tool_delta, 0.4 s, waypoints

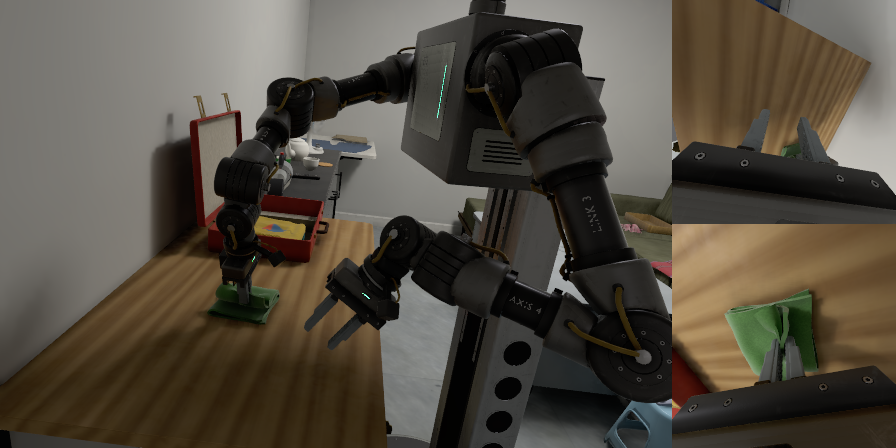R -151 475 893, 5 96 26, -16 27 -95, 7. L 19 400 652, -57 82 4, -82 -57 5, 40. Base. Camera 520, 3 31 95, 99 -10 0

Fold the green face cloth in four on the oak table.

R500505504502500500499 L500500500 B500500500
